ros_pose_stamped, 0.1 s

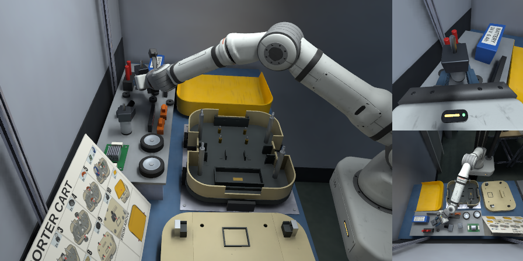R 844 -353 153, 57 -65 -51, -77 -64 -4, 35. Base. Camera 526 647 769, 8 -77 -63, -99 -14 6
pose: {position: {x: 0.8440, y: -0.3532, z: 0.1530}, orientation: {x: 0.782, y: -0.377, z: 0.457, w: 0.194}}
gripper: {position: 0.0353}
base: {forward: 0.0000, left: 0.0000, turn_left: 0.000}

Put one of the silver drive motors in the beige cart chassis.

pose: {position: {x: 0.8073, y: -0.3320, z: 0.1830}, orientation: {x: 0.768, y: -0.438, z: 0.448, w: 0.133}}
gripper: {position: 0.0000}
